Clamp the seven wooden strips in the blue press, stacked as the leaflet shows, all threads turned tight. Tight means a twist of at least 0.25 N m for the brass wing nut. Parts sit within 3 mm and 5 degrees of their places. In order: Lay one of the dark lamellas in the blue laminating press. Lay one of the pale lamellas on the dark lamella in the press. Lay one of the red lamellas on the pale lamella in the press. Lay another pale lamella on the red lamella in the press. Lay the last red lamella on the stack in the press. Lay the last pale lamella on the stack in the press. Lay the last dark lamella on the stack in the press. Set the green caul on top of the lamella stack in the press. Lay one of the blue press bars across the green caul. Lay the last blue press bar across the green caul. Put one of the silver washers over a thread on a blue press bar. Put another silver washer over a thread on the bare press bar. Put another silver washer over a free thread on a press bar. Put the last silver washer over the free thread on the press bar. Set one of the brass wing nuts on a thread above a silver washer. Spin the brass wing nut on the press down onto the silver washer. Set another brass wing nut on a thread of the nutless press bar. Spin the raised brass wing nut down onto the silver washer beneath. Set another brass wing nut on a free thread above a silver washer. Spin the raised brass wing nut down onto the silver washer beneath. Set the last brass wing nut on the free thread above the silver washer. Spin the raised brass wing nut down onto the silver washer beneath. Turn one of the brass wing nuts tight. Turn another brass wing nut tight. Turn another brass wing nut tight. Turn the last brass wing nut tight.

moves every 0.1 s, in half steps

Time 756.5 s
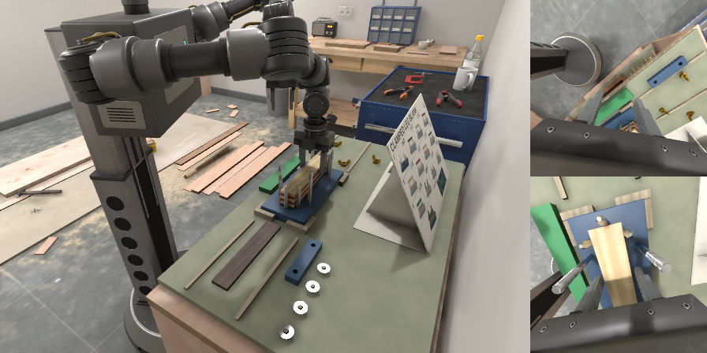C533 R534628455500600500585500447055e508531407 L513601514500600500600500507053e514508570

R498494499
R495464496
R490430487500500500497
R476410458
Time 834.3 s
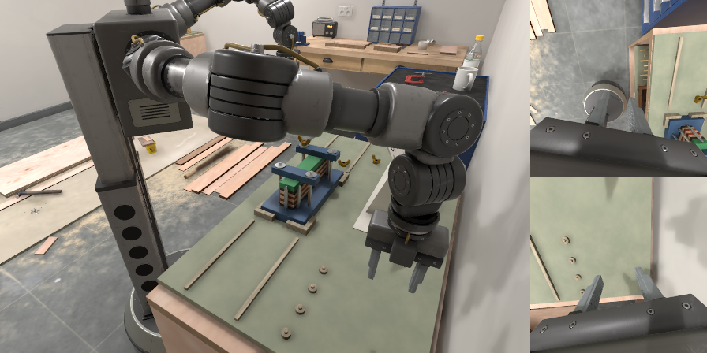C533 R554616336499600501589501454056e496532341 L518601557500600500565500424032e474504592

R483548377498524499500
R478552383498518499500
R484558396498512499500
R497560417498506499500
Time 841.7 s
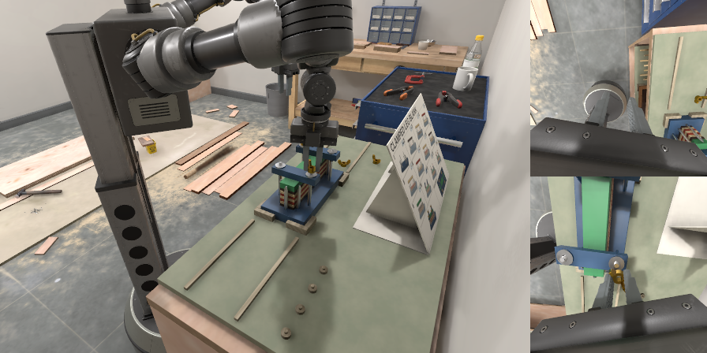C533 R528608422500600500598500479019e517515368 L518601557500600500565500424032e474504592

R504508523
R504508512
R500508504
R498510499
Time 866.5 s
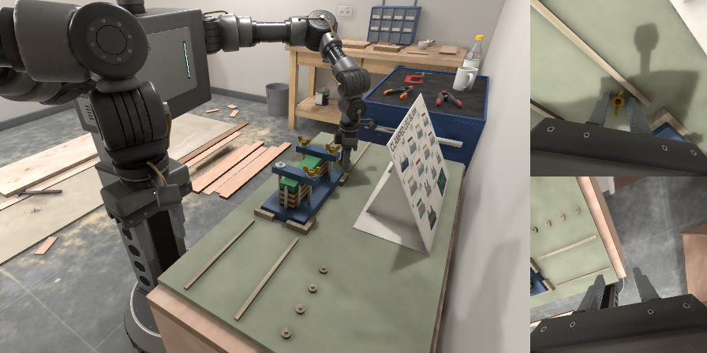C533 R458591338500600500437500422050e402508321 L569646491500600500495500400032e545540535

hold
hold
hold
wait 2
L500496500
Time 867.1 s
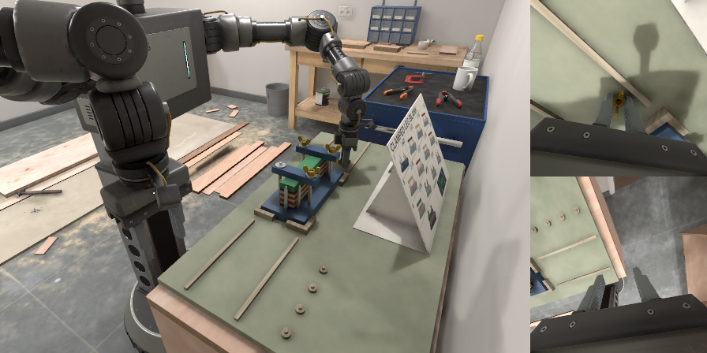C533 R458591338500600500437500422050e402508321 L569646491500600500495500400020e545540535

L500476500
L498448499500502500500
L489420491500510500500
L477402482500520500500
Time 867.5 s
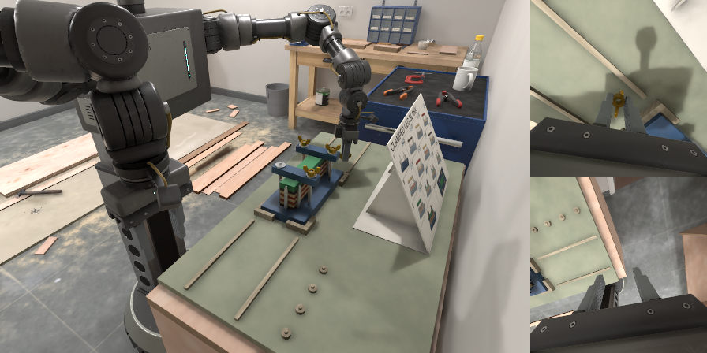C533 R458591338500600500437500422050e402508321 L569639491500600500494500400020e544535537

L460392466500534500500e491422494
L445392456502548501500
L429396445502560501500
L423404440501566503500
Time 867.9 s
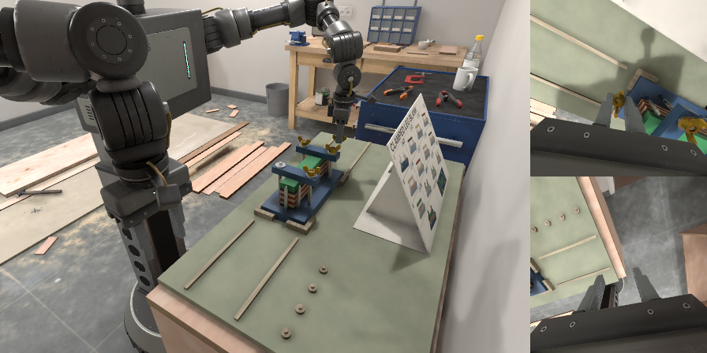C533 R458591338500600500437500422050e402508321 L558616483501600500463500407020e542519535

L418414432499570502500
L413426428499574502500
L407438421502578501500e482442428
L404446418502580501500e477444417
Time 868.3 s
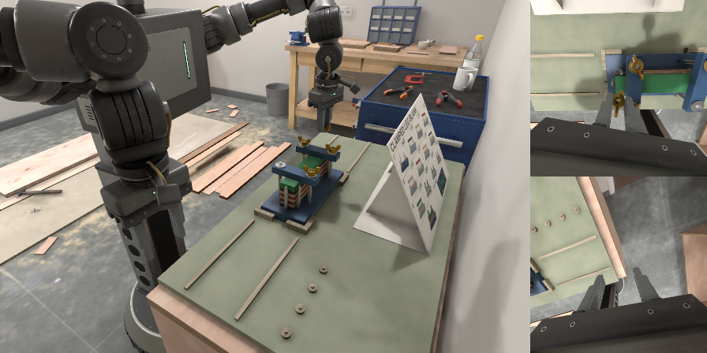C533 R458591338500600500437500422050e402508321 L541601469501600500423500437020e539507525

L402458412502580501500e476454410
L401472410499580502500e474466405
L401492410499580502500
L405512414499578502500
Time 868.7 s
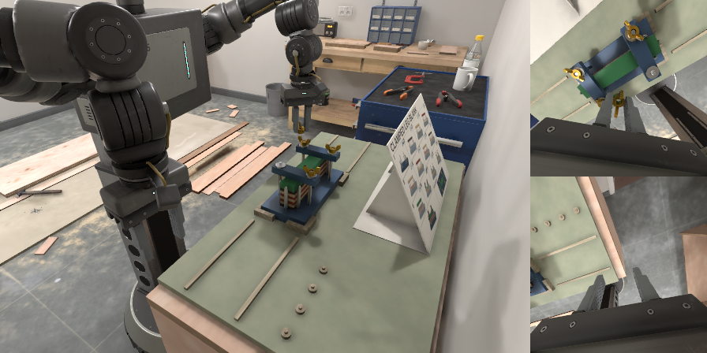C533 R458591338500600500437500422050e402508321 L524594453501600500402501481020e534499506

L425542430499560502500
L447562450499542502500
L473560476500522500500
L490546492498510499500
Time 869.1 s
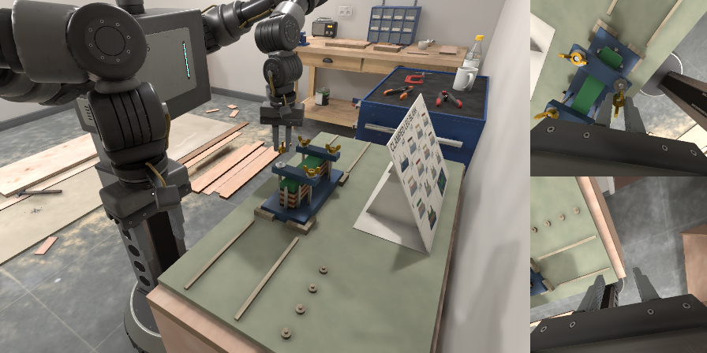C533 R458591338500600500437500422050e402508321 L509604440500600501402500520020e531506490

L498524499
hold
hold
hold
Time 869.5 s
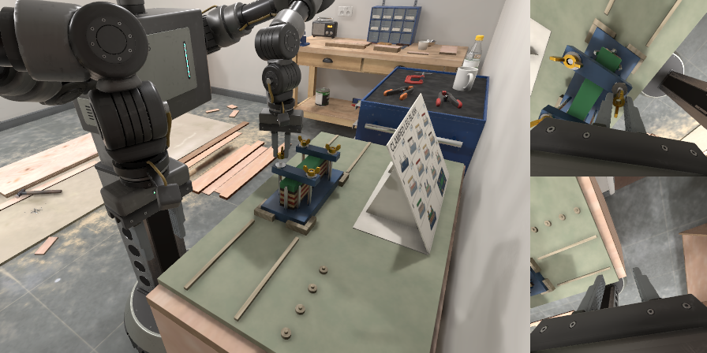C533 R458591338500600500437500422050e402508321 L509608440500600500402500521020e532508489

hold
hold
L501500503
hold
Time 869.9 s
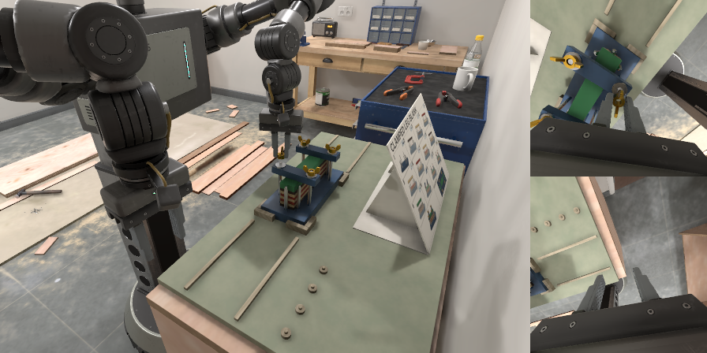C533 R458591338500600500437500422050e402508321 L509608440500600500402500521020e532508489

hold
hold
L497504492502500501500
L497506486
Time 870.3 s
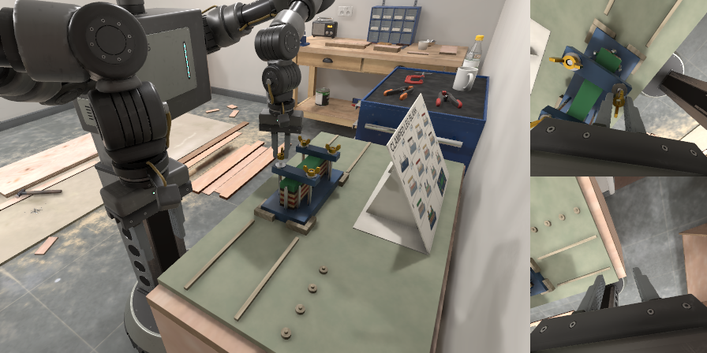C533 R458591338500600500437500422050e402508321 L509608440500600500402500521020e532508488

L496508488
L499508493
L499510497
L500510500
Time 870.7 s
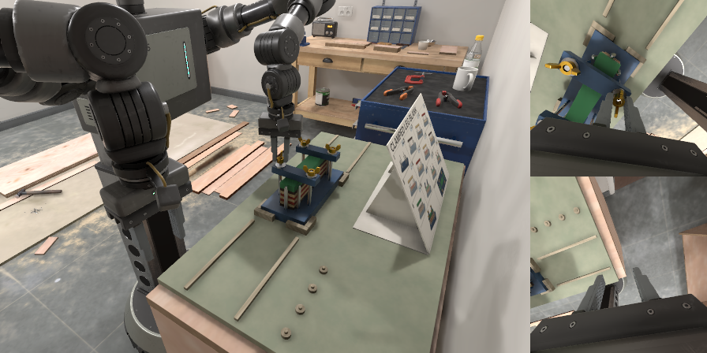C533 R458591338500600500437500422050e402508321 L509610438500600501402500521020e531510486

L501510503
L499510502
hold
hold
hold
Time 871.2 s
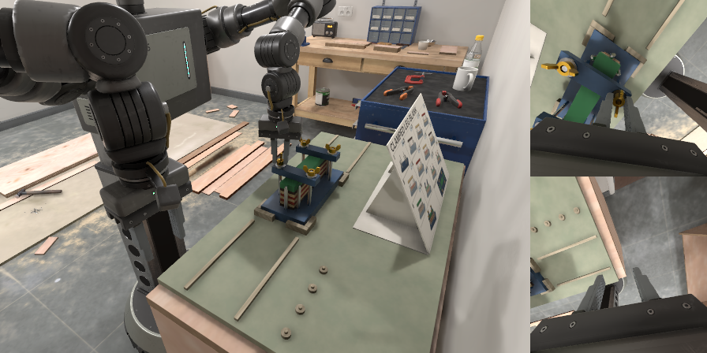C533 R458591338500600500437500422050e402508321 L509611438500600500402500521020e532511486

L500502500500546500500e493490495
L500502500500594500500
L501502498500620500500
L501502498499620502500
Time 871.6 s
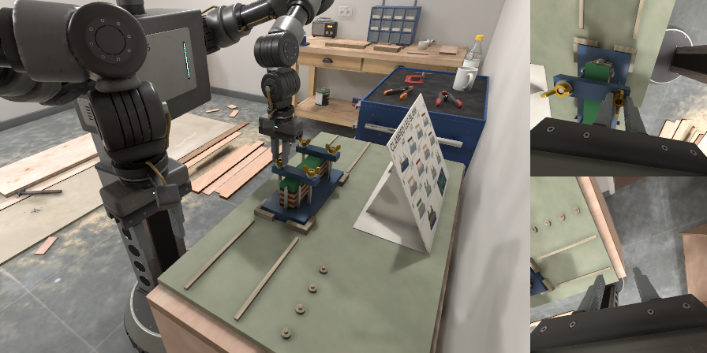C533 R458591338500600500437500422050e402508321 L509611438500600500418500558020e530509485

L501502498499620502500e488480493
L501502498500614500534
L501502498500576500500
hold
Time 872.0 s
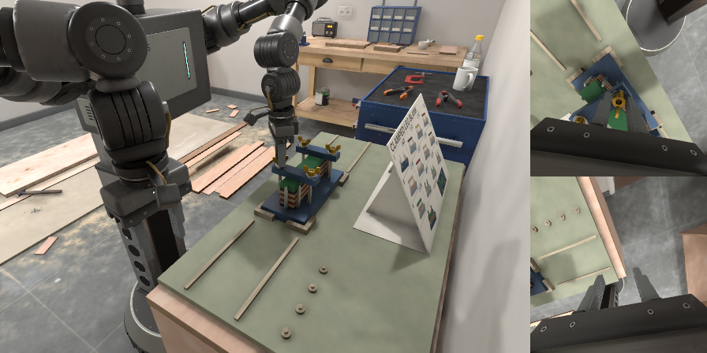C533 R458591338500600500437500422050e402508321 L509612438500600500487500599032e528506484

hold
L502500501500500500500
hold
L494498504
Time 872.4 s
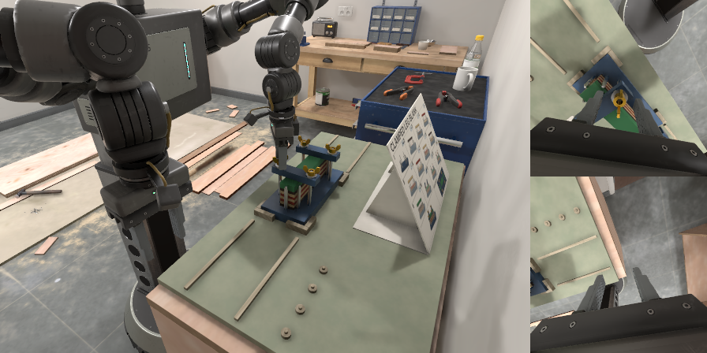C533 R458591338500600500437500422050e402508321 L509612437500600500490500600054e528506484

L465490518
L443482539
L463486565
L510494575
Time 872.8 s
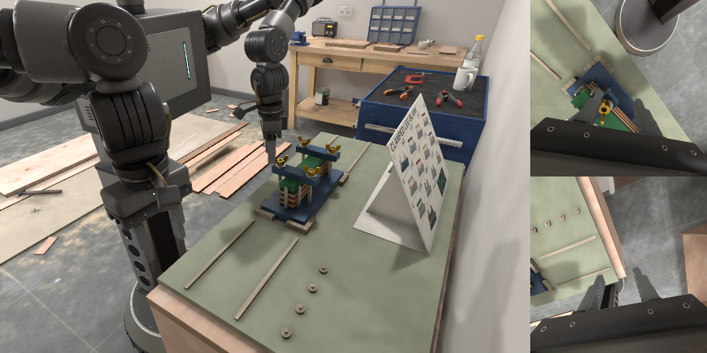C533 R458591338500600500437500422050e402508321 L501609444500600500490500600055e528503486

L564500550
L591502505e518504540
L562502454e496504483
L502500427
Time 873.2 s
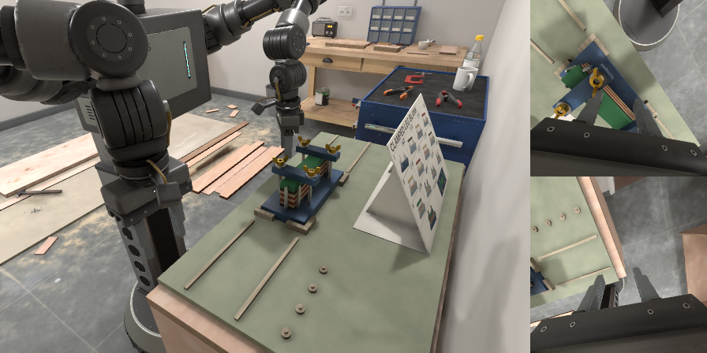C533 R458590339500600500437500422050e401508321 L514609447499600500490500600053e532503493

L437500448
L409500495
L440500547
L500500574
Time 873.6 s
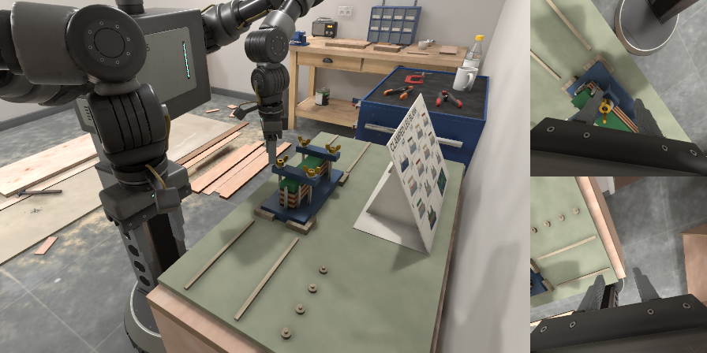C533 R458591337500600500437500422050e402508321 L502610442500600501490499600054e529503486

L563502552
L590502506e518504542
L560502453e496504488
L502500425
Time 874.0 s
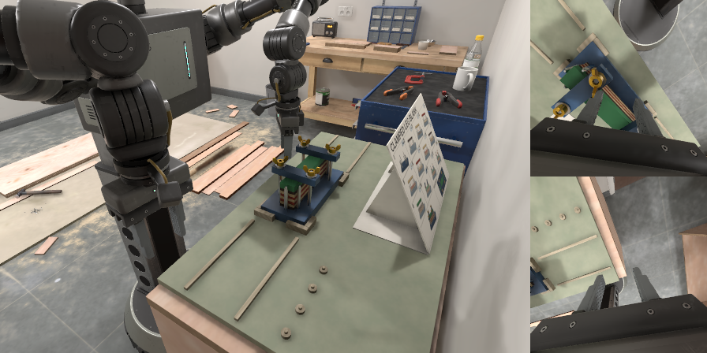C533 R458590339500600500437500422050e402508321 L513610449499600500490500600054e532504493

L439500449
L409500495
L437500548
L498500573
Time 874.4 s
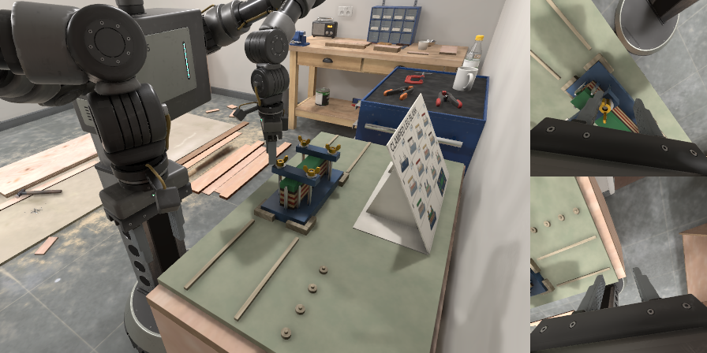C533 R458591337500600500437500422050e402508321 L502610442500600501490499600054e529504486

L563500552
L591502505e518502542
L560502453
L500500426
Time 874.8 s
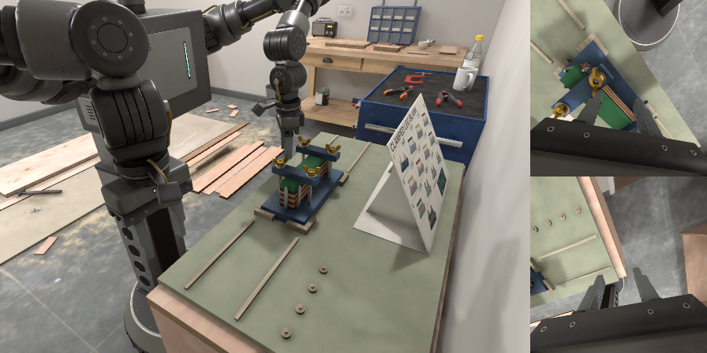C533 R458590339500600500437500422050e402508321 L513610449499600500490500600054e532505493

R498502495 L437500448
L409500491
R497498501 L433500527
L477500540
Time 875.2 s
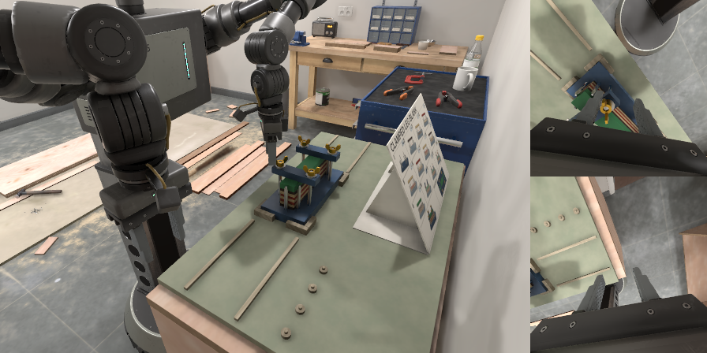C533 R458591337500600500437500422050e402508321 L502610442500600501490499600054e529505485

L505500530
hold
hold
L502500501
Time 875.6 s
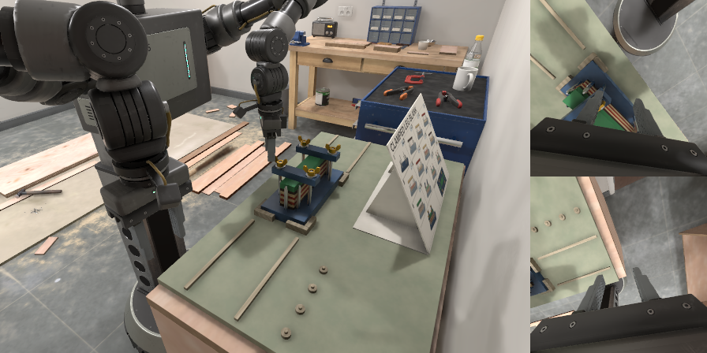C533 R458591338500600500437500422050e401508321 L502610446500600500490500600054e530505488

R500500500
L501482503500498500500
L501448503500494500500
L505422504500476500500e483438532
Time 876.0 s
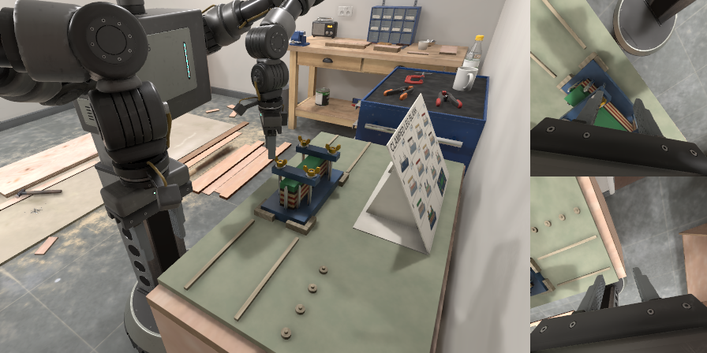C533 R458591338500600500437500422050e402508321 L502606446499600500489500599054e529502489

L508416507501448498500e482436538
L513428512500424500500e487450542
L516446515500408500500
L519460516500402500500
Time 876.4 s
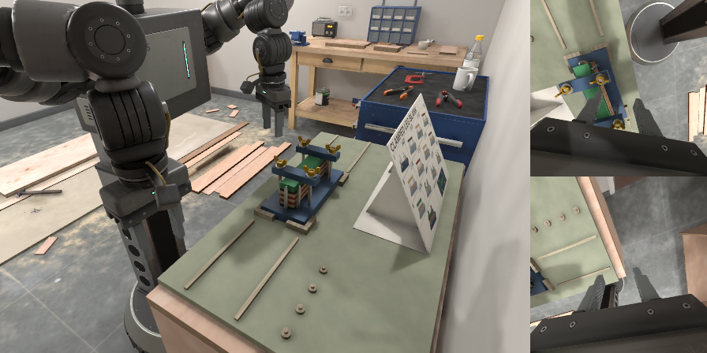C533 R458591338500600500437500422050e402508321 L504592448500600500445500584054e527491498

L519470516500402500500
L520474515500400500500
L516480513500400500500e500490526
L517484516501400498500
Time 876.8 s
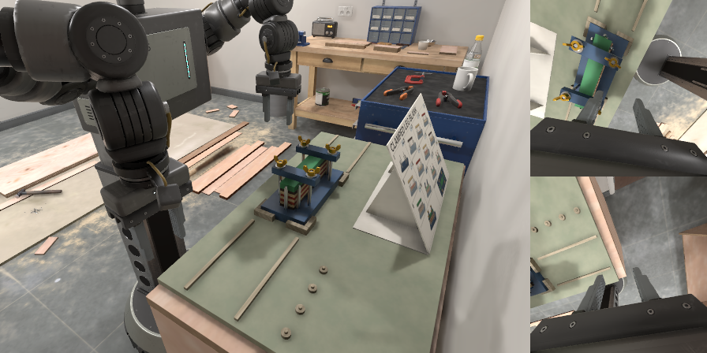C533 R458591338500600500437500422050e402508321 L508586451500600500404500529054e528489504

L517486516501402498500
L517488516500402500500
L517492516500400500500
L517494516500400500500e504500521
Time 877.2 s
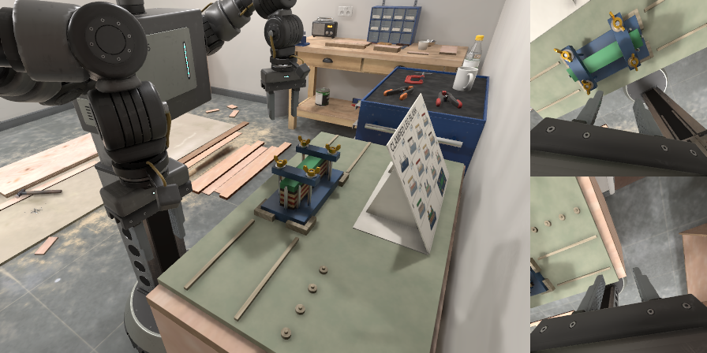C533 R458591338500600500437500422050e402508321 L511584454500600500407500462054e529490509

L517496516500400500500e504500521
L517496516500402500500e504502521
L517498516500402500500e507506520
L517498516500402500500e507506520
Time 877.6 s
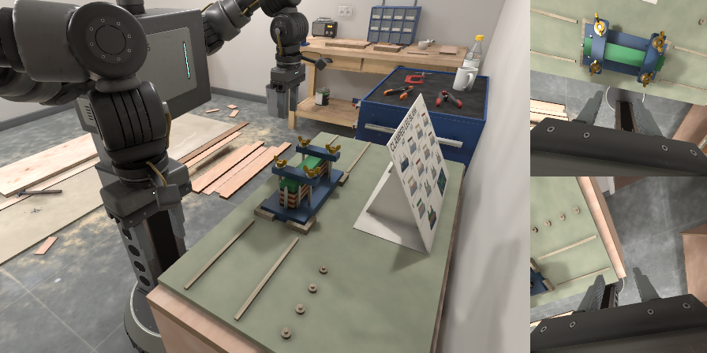C533 R458591338500600500437500422050e402508321 L515583458500600500453500412054e530490513

L518500514500402500500e508508518
L518502514500402500500e508508518
L517502516500402500500e506510517
L517504516500400500500e508510518
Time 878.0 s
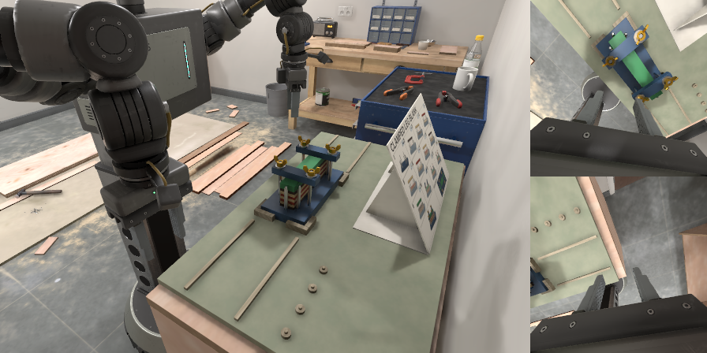C533 R458591338500600500437500422050e402508321 L518583460500600500519500402054e531492517

L517506516500400500500e508512516
L517508516500402500500e507512514
L517512516500402500500
L517514516500400500500
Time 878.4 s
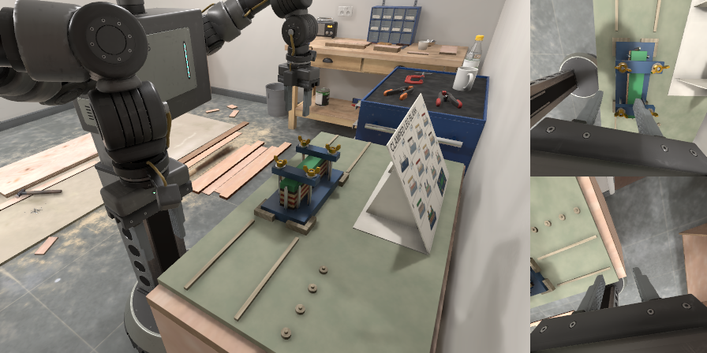C533 R458591338500600500437500422050e402508321 L522585464500600500577500437054e533494521

L517518516500400500500
L517522516500400500500e511520511
L517528516500402500500e511520511
L518536514500404500500e513528510
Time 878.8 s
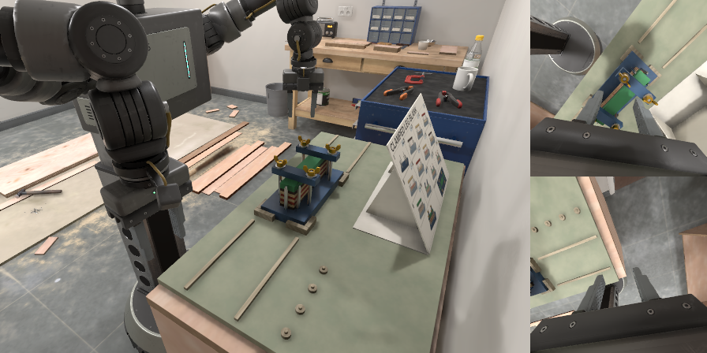C533 R458591338500600500437500422050e402508321 L526589467500600500600500501054e536498524

L516548513500406500500e517540507
L514566512500422500500e521550502
L509586510500448500500e525562493
L505586504500474500500e522562488
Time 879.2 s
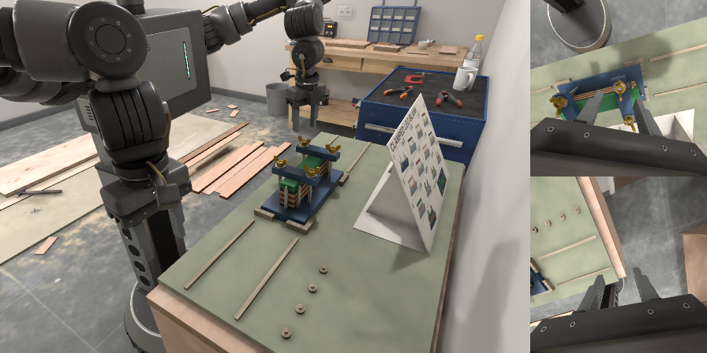C533 R458591338500600500437500422050e402508321 L528602469500600500586500552054e540508524

L502570501500490500500e516550487
L500544500
L497520501
hold
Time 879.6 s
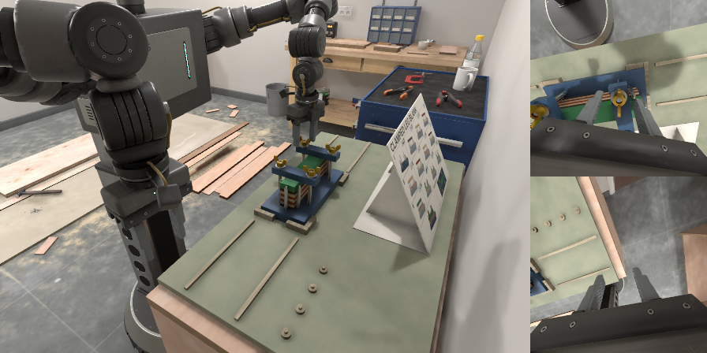C533 R458591338500600500437500422050e402508321 L529613469500600500583500556054e542516522

hold
hold
L500500500500500500492
hold
hold
